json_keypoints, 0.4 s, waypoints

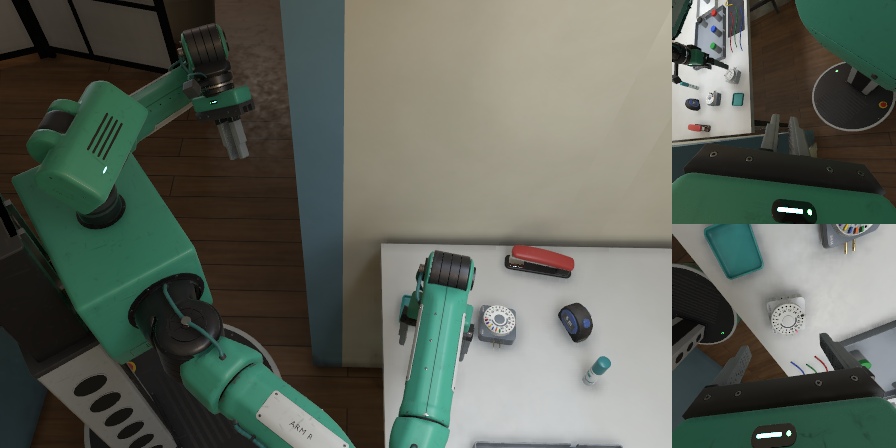R 457 -432 122, -13 -13 -98, 61 -80 3, 102. L 333 50 313, -13 -61 -78, -56 69 -46, 14. Camera 32 -734 1214, 33 48 -82, 82 -57 -1
{"right": {"points": [472.0, -416.6, 240.2, 419.6, -383.8, 120.6, 493.5, -480.8, 123.9]}, "left": {"points": [347.7, 123.4, 406.2, 323.1, 61.7, 304.9, 342.2, 37.9, 320.5]}}

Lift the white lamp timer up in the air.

{"right": {"points": [525.0, -404.5, 199.8, 453.5, -380.0, 88.4, 523.2, -480.1, 88.4]}, "left": {"points": [340.2, 102.3, 423.7, 325.8, 51.5, 314.6, 333.4, 23.1, 332.2]}}
